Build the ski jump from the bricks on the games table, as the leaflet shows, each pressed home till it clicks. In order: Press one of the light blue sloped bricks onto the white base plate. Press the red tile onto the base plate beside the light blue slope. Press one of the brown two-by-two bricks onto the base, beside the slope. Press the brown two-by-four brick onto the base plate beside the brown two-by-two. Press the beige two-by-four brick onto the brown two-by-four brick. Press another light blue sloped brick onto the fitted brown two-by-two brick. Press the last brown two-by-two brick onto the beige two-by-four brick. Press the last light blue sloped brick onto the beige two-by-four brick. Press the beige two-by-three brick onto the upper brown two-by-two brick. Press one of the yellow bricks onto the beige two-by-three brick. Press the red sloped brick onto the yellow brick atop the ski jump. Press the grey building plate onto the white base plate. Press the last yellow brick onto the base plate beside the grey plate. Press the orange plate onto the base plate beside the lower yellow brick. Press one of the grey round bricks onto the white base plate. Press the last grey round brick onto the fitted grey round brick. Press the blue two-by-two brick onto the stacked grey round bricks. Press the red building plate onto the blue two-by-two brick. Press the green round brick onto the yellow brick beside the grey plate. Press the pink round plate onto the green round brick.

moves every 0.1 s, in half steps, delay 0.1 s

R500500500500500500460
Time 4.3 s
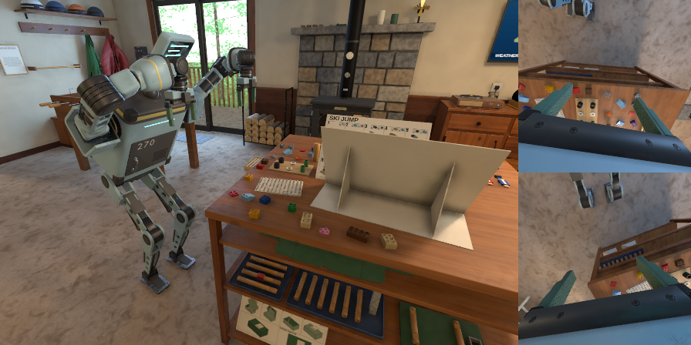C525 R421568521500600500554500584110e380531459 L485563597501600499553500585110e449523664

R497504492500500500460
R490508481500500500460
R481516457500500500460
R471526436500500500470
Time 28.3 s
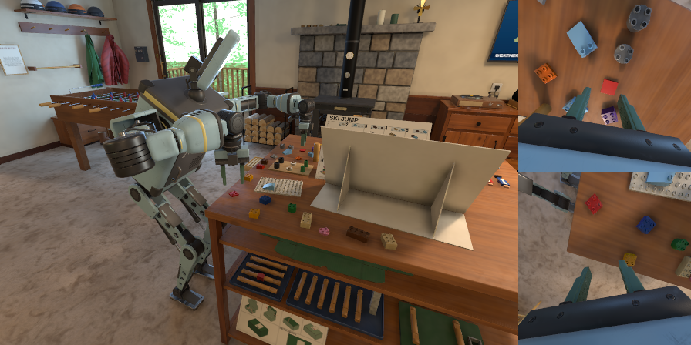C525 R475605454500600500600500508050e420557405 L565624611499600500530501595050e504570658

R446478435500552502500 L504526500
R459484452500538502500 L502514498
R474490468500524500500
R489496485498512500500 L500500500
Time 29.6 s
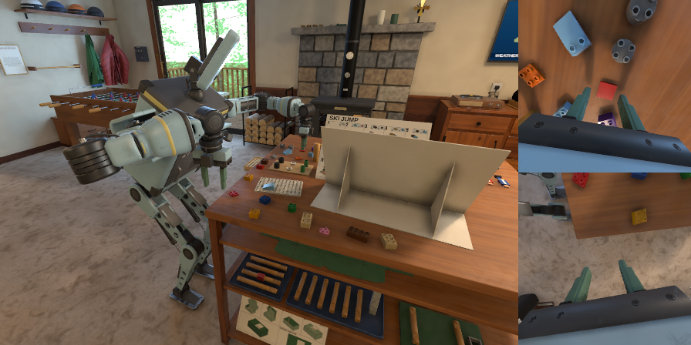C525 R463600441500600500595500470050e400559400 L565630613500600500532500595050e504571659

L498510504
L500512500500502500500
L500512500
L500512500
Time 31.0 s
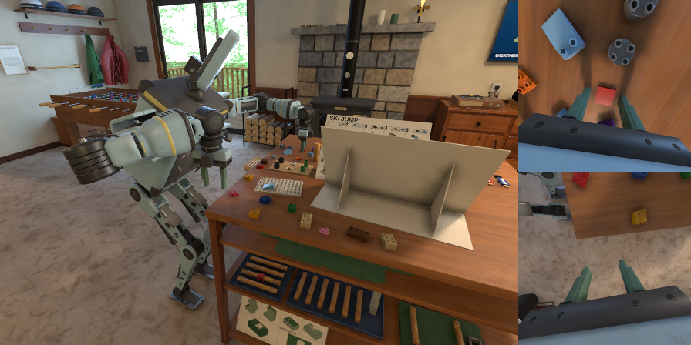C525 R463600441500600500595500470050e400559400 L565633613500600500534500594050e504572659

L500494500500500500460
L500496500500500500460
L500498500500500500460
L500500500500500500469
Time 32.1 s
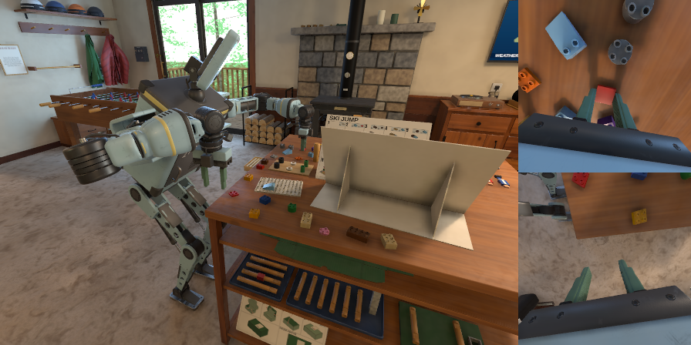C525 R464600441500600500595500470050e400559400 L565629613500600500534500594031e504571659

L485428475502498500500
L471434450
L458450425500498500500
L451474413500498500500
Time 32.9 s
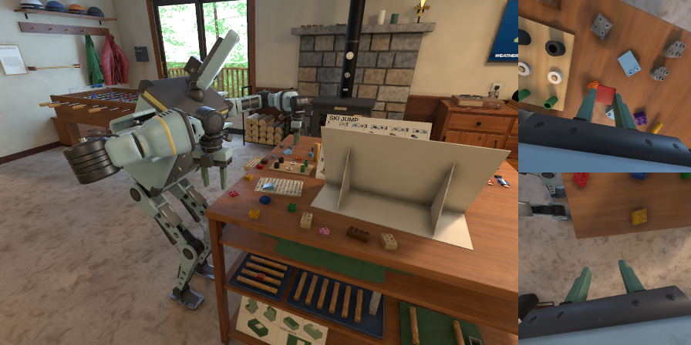C525 R463600441500600500595500470050e400559400 L548614582501600501531499595031e512567650

L447500407e537492448
L447500409500498500500
L447500409500498500500
L445502407
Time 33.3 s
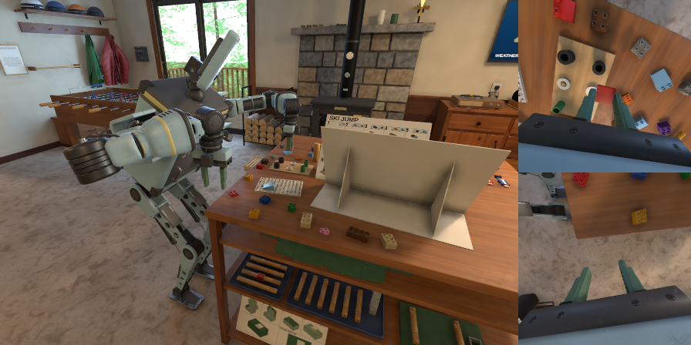C525 R463600441500600500595500470050e400559400 L538614565500600501530499595031e518566640

L447502409498496500500e535492420
Re502502500 L447500409e531490416
L447498407500498500500e527488411
L449498407
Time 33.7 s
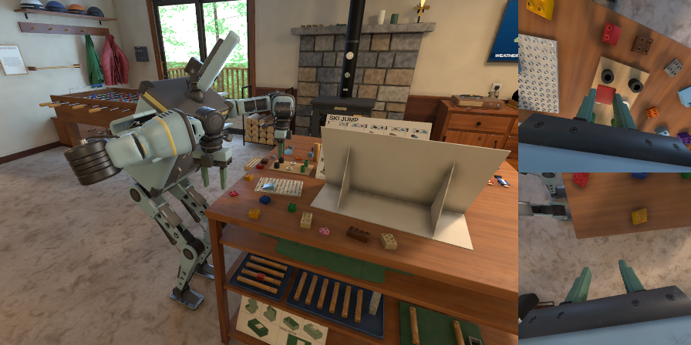C525 R464600441500600500595500470050e400559400 L525614542501600501528499596031e527563618

L447504409500498502500
L447500407
L449500407498498500500e502490398
L447500407498496500500
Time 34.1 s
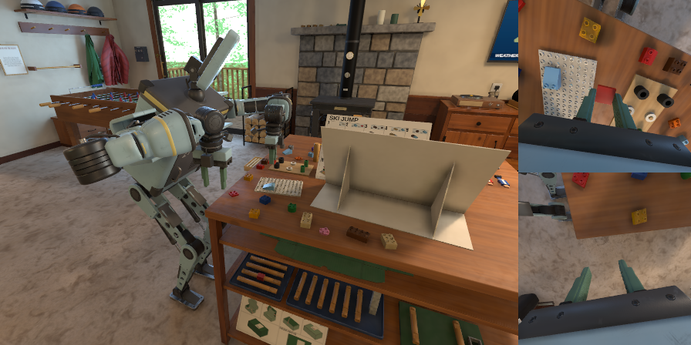C525 R464600441500600500595500470050e400560400 L515614524500600501526499596031e530563601

L447502409
L451512415500498500500
L456522421
L467534442498498500500
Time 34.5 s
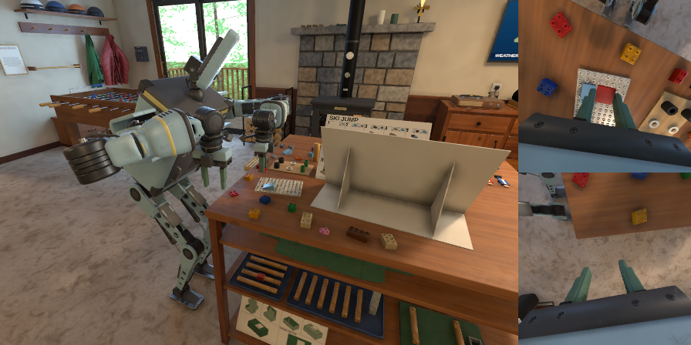C525 R463600441500600500595500470050e400559400 L503617502500600501524499597031e527563575

L480542467
L493540488e497516486
L498530496
L500514500
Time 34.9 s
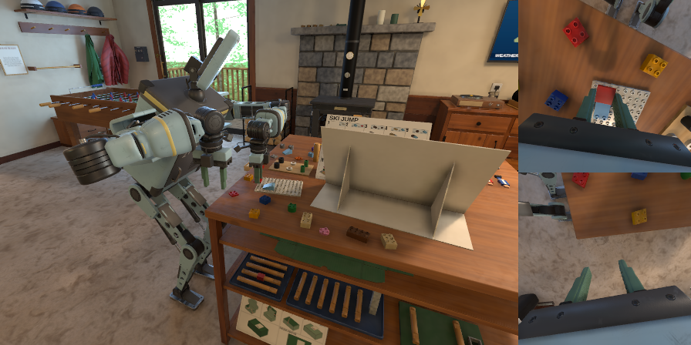C525 R463600441500600500595500470050e400560400 L500624498500600500523500597031e525567570

hold
hold
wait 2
L504502504
L508506506500498500500
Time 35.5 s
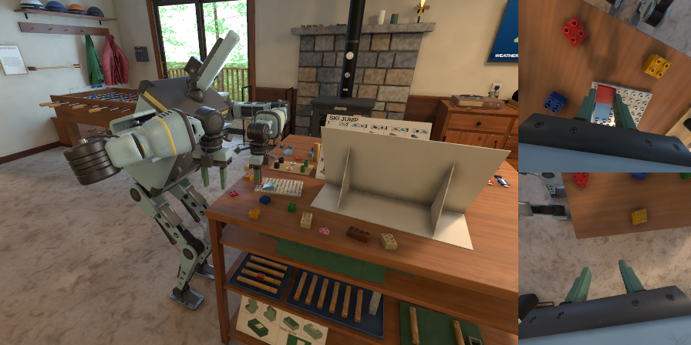C525 R463600441500600500595500470050e400560400 L500625498500600500524500597031e526567570

L508504504
L504504502
L500510500
L500518500
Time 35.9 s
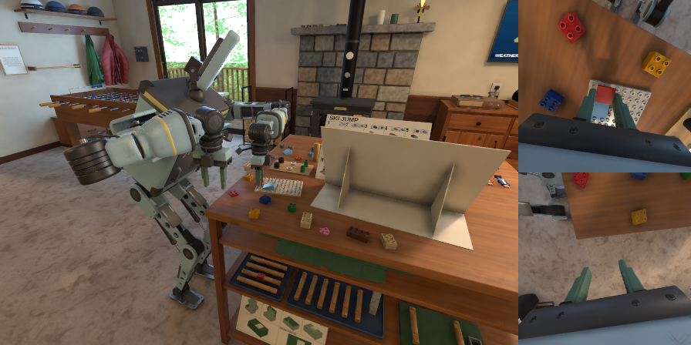C525 R464600441500600500595500470050e400560400 L502626499500600500523500597031e526568571

L502514500
hold
hold
L500500498
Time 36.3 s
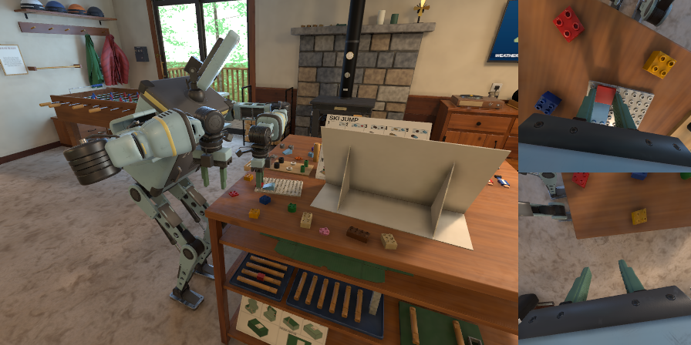C525 R463600441500600500595500470050e400560400 L502629499500600500523500597031e526569571

hold
L500500500
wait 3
L500502500
L500504500
L500504500
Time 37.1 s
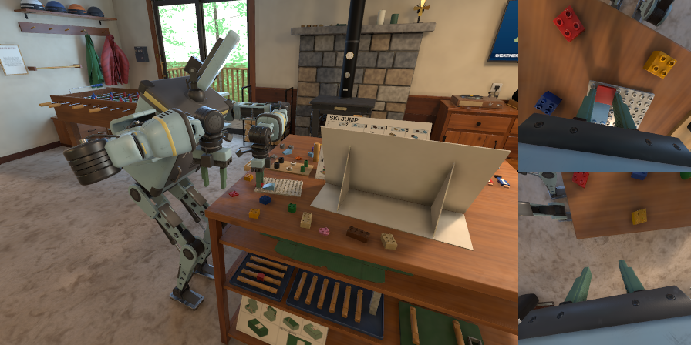C525 R463600441500600500595500470050e400560400 L502629499500600500523500597031e526570571

L500506500
L500510500
L500512500
L500514500
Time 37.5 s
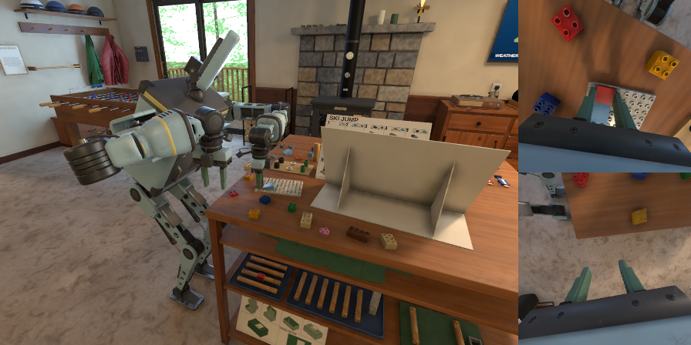C525 R463600441500600500595500470050e400560400 L502630499500600500523500597031e526570571

L500516500500500500500
L500518500
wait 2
L502504500
L502494500500500500500
L502492500
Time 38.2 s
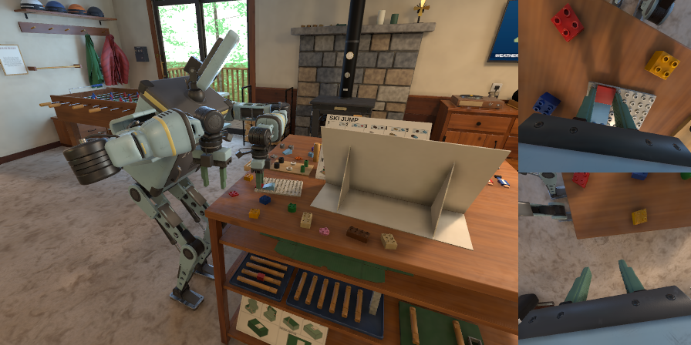C525 R463600441500600500595500470050e400560400 L502630499500600500523500597031e526570571

hold
L500500500
hold
hold
hold
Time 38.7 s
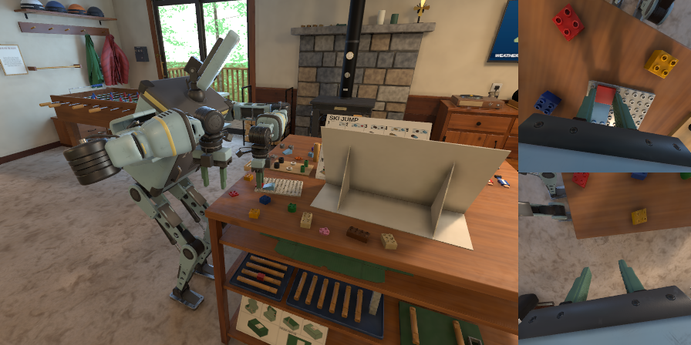C525 R463600441500600500595500470050e400560400 L502629499500600500523500597031e526570571

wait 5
L500504498
L500506498
L500510500
L498512500
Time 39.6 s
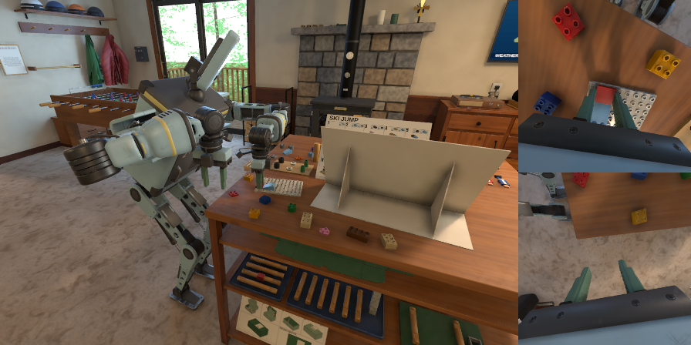C525 R463600441500600500595500470050e400560400 L502630498500600500523500597031e526570571

L498514500
L500516500500500500500
hold
hold
L500506502
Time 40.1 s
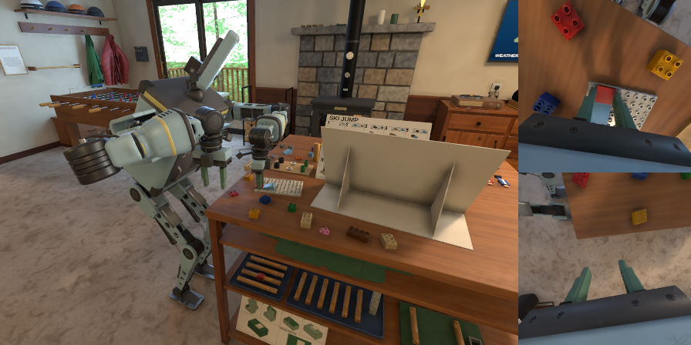C525 R463600441500600500595500470050e400560400 L502631498501600500522500597031e526571571

L500500502500500500510e500492502
L500500502500500500508
L500500500
hold
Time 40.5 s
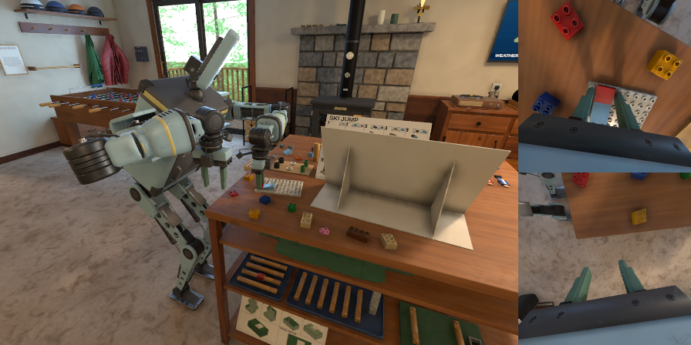C525 R463600441500600500595500470050e400559400 L502631498501600500522500597039e526570571

L498498500
L498494498
L500492498
hold
L500498500
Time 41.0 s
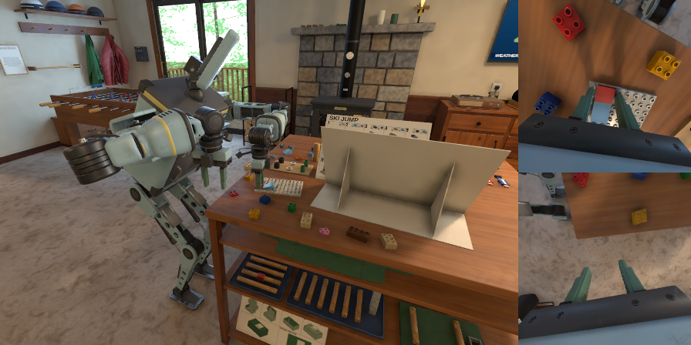C525 R463600441500600500595500470050e400559400 L502630498501600499522500597039e526570571

L500498500500500500473
hold
hold
hold
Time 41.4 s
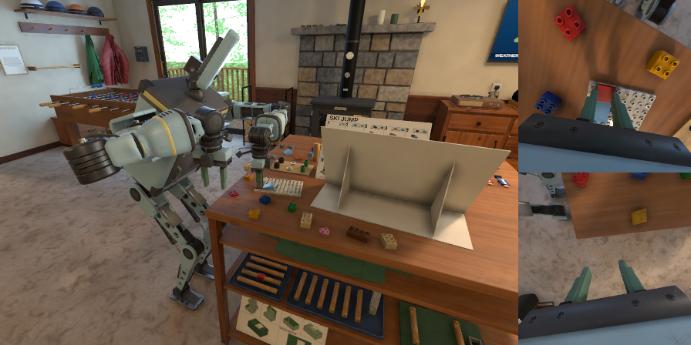C525 R463600441500600500595500470050e400559400 L502629498501600499522500597018e526569571

L500502500
L500510500
L500518500
L500518500
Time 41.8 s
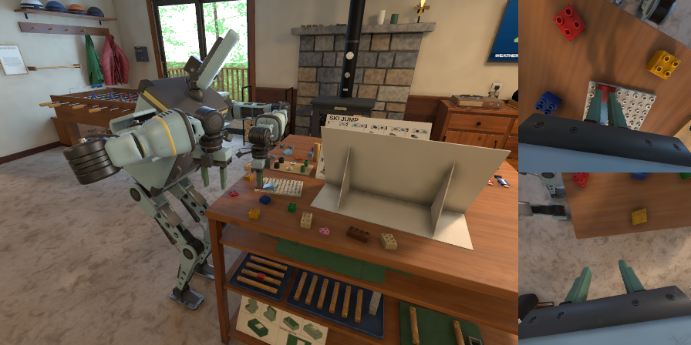C525 R463600441500600500595500470050e400559400 L502630498501600499522500597012e526570571

L500522500
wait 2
L500516500
L500508500
L500498500
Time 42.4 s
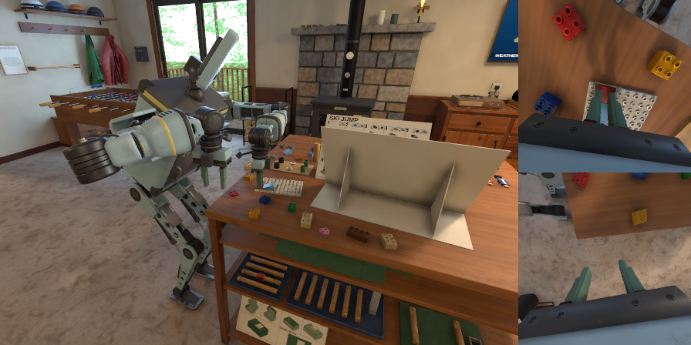C525 R463600441500600500595500470050e400560400 L502630498501600499522500597012e526570571

L500488500500500500538
L500478500
L500472502
L500470506
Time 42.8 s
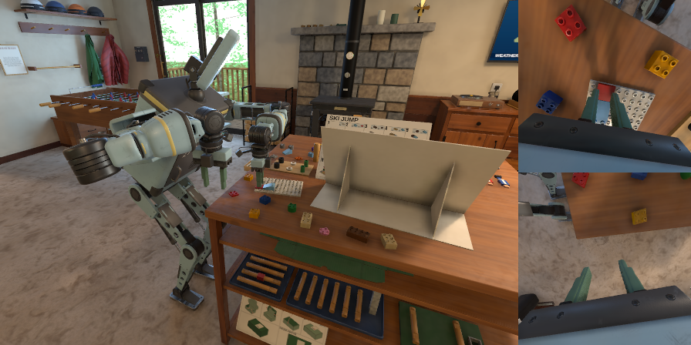C525 R463600441500600500595500470050e400559400 L502627498501600500522500597036e526568571

L501470514
L506468540500502500500e510474539
L508468569
L509474591500502500500
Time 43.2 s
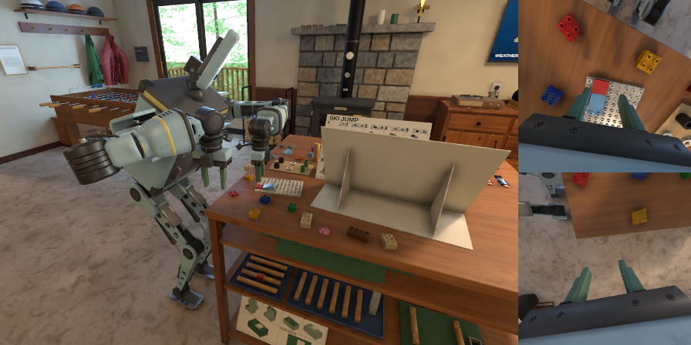C525 R463600441500600500595500470050e400560400 L503620504501600499523501597050e528564580

L508484601502504500500
L510492605
L510496607502502502500
L510496607500504502500e492498610
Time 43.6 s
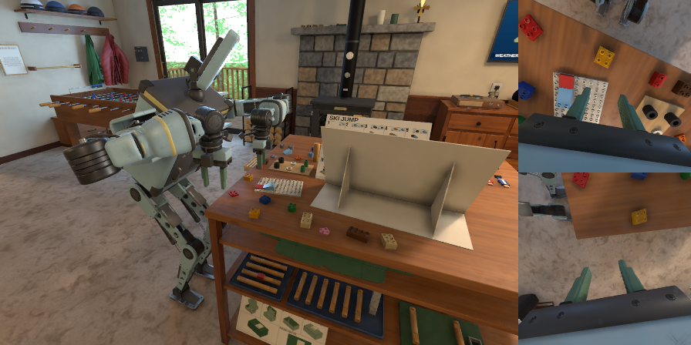C525 R463600441500600500595500470050e400560400 L504617523501600499525500597050e530563596

L508496605
L508498605502502500500
L510500605502502500500
L510506599502504500500
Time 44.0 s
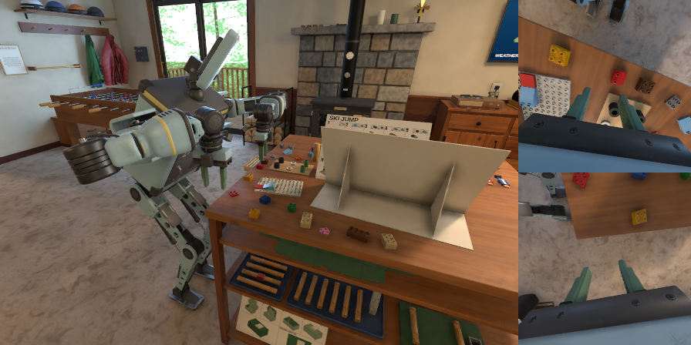C525 R463600441500600500595500470050e400559400 L506617549500600499527501596050e525564627

L507516589
L504532564500502500500
L504540538
L503536516
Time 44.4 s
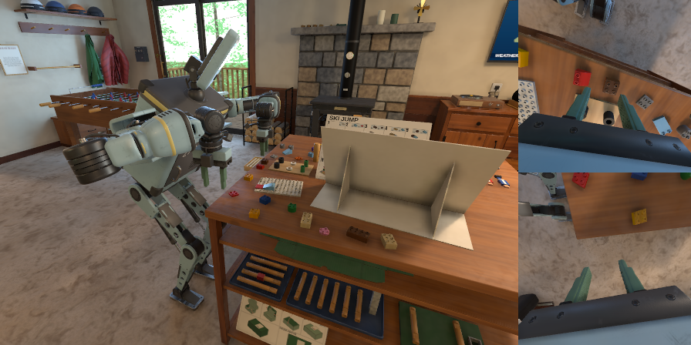C525 R463600441500600500595500470050e400559400 L508621566501600499529501596050e517569643

L500526504
L500514500
hold
hold
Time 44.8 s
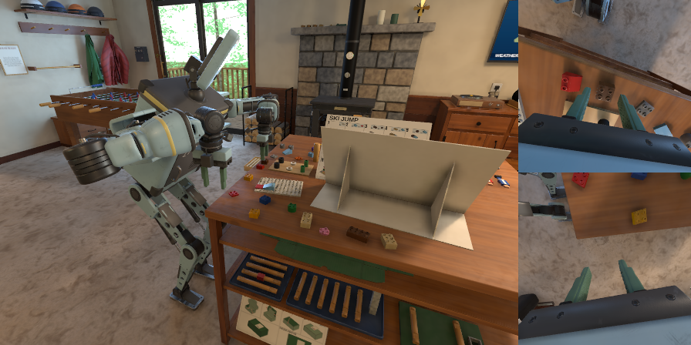C525 R463600441500600500595500470050e400559400 L508626567501600499529501596050e516571644

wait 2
L502506498502504500500e504494496
L504514498502506502500
L504520500
L502522500
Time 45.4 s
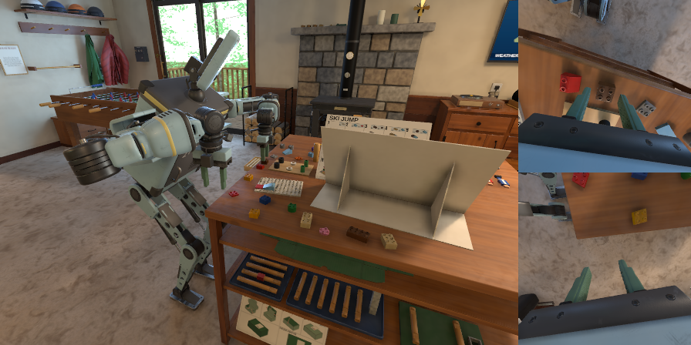C525 R463600441500600500595500470050e400560400 L508627567500600500531500595050e517570643

L500518500
L500512500
L500506500
hold
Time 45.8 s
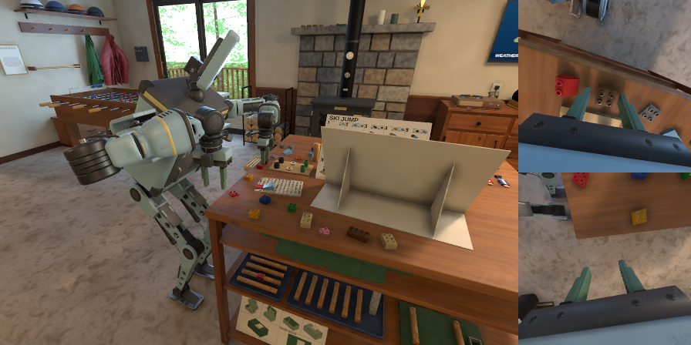C525 R463600441500600500595500470050e400560400 L509631567500600500532500595050e517572643

hold
L500500500500500500460
L500500500500500500460
L500500500500500500460
L500500500500500500466
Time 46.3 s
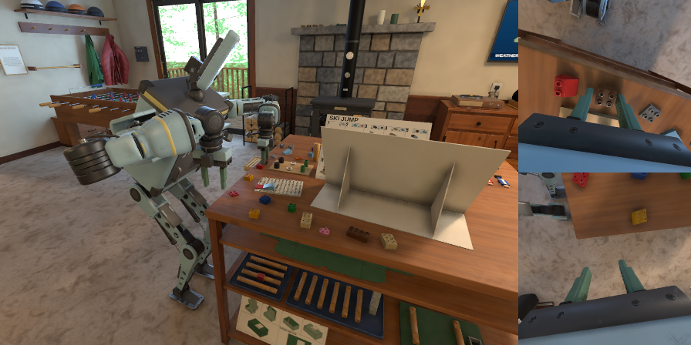C525 R463600441500600500595500470050e400560400 L509632567500600500532500595031e517572643

hold
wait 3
L500486500
L500466498
L503442488
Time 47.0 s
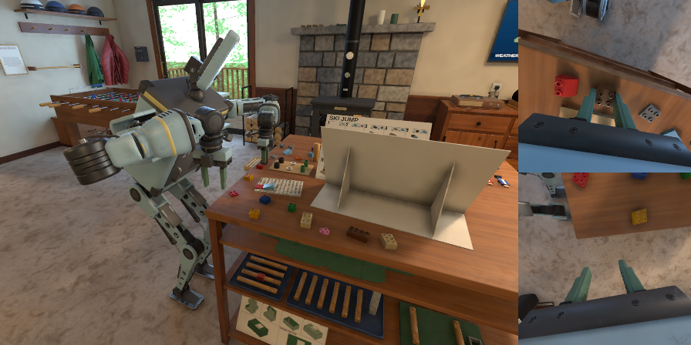C525 R464600441500600500595500470050e400560400 L509629567500600500532500595031e517571643

L506428472500498500500
L511434443502496500500
L517450417502496500500e543466410
L518470399500496500500e542470396
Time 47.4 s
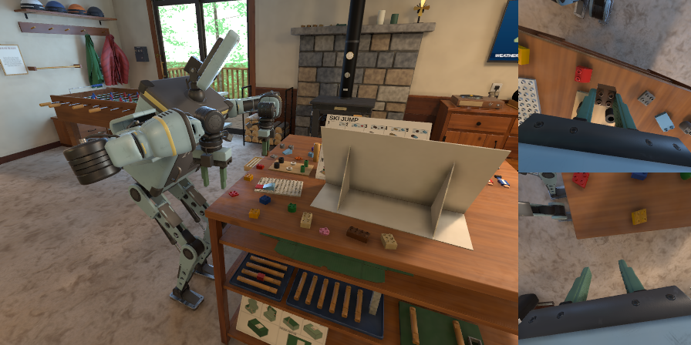C525 R463600441500600500595500470050e400560400 L510616558500600500530500595031e523564631

L518488395
L518496393498496500500
L520498393498496498500
L520500393498496498500
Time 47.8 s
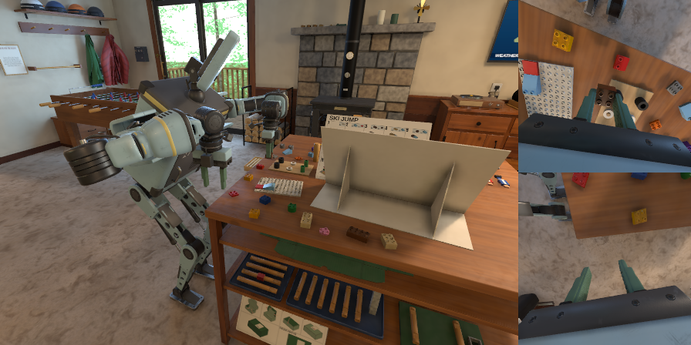C525 R463600441500600500595500470050e400560400 L514612535499600501527500596031e529562607

L520500393e504496400
L520500393500496500500e496492400
L520502393
L518512399498496498500
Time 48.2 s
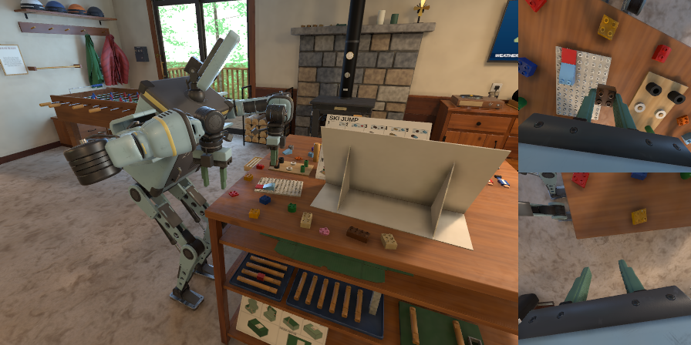C525 R464600441500600500595500470050e400560400 L518612515499600501525499597031e529561590

L517524409
L514536435
L508544462498498500500
L505540484
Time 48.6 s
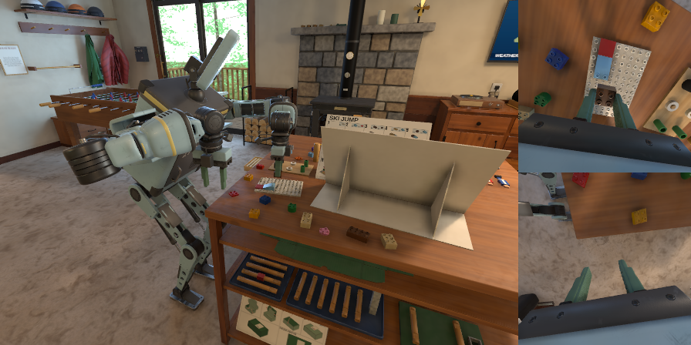C525 R463600441500600500595500470050e400560400 L521616496500600501523499597031e526564572

L502528496
L502516500
hold
hold
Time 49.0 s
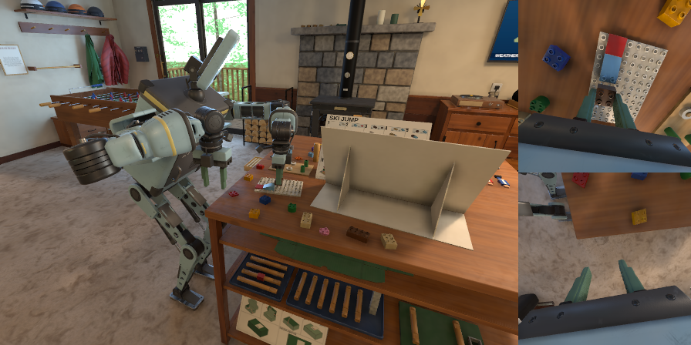C525 R463600441500600500595500470050e400560400 L522623494500600500522500598031e526567570

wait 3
L500502500
L500512500
L500522500
L500522500e500504500
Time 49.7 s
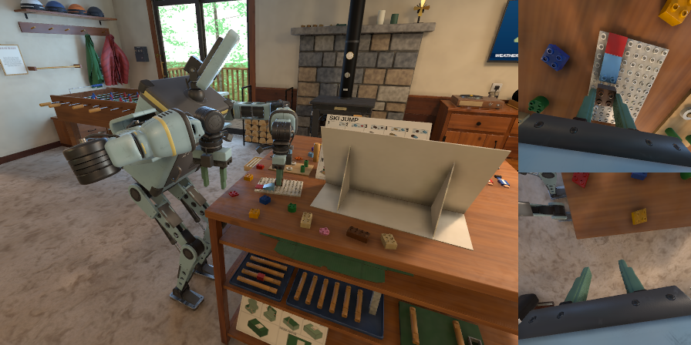C525 R463600441500600500595500470050e400560400 L522624494500600500522500598031e526568570

L498518500
L498510500
L498504502
hold
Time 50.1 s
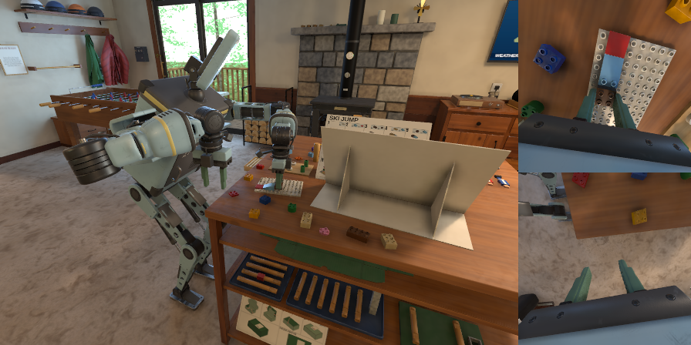C525 R463600441500600500595500470050e400560400 L522628494500600500522500598031e526569570

hold
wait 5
L500502498500502500500
L498504498
L498504500
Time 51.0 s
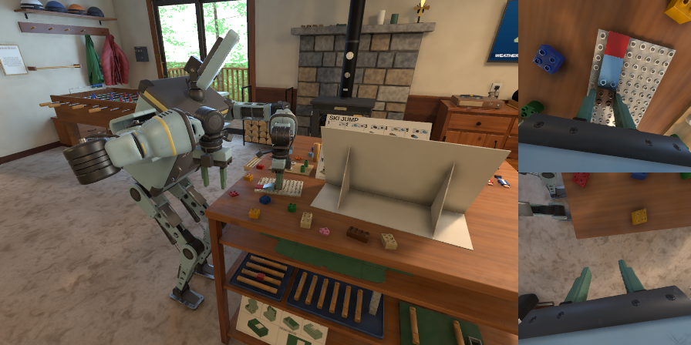C525 R463600441500600500595500470050e400560400 L522628494500600500523500597031e526569570

L500506500
L500510500
L500516500
L500522500
